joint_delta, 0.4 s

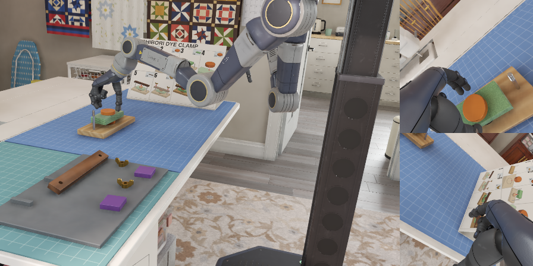R joints 67 7 -7 133 36 -114 -38, 292 -366 164, 0 0 -100, 100 0 0, 72, tips 15 -12 123, 15 105 124, 6 43 75, -9 40 66, -21 39 60. L joints -21 48 0 53 -11 -66 19, 662 8 85, -1 0 -100, -100 6 1, 60, tips 15 -9 124, 24 -84 125, 6 -85 126, -10 -40 65, -21 -39 59. Torso joints 564. Base. Camera 31 1125 435, 24 -91 -32, -96 -28 6

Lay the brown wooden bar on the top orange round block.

R500500500500500500500501t500500500i500500501m500501500r500500500l500500500 L548454515652534404419501t500500500r500500501l501500499 B500500500
